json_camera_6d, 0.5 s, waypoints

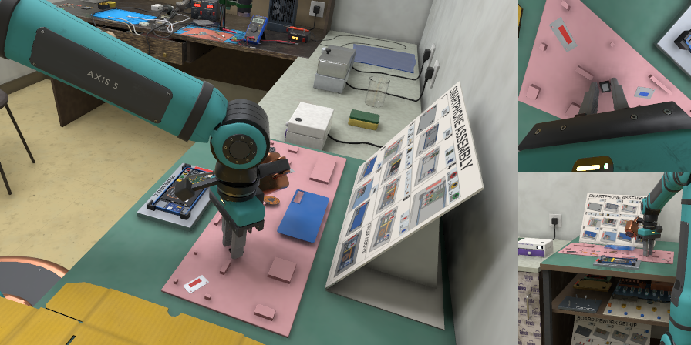R -47 129 701, -9 83 55, -50 -52 70, 23. Camera 523, 9 -83 -55
{"arm": {"position": [-0.047, 0.129, 0.701], "rotation": [-0.864, 0.209, -0.457, -0.495, -0.517, 0.699], "gripper": 0.023}}

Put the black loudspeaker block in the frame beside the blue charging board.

{"arm": {"position": [-0.048, 0.134, 0.703], "rotation": [-0.865, 0.212, -0.454, -0.493, -0.518, 0.699], "gripper": 0.023}}
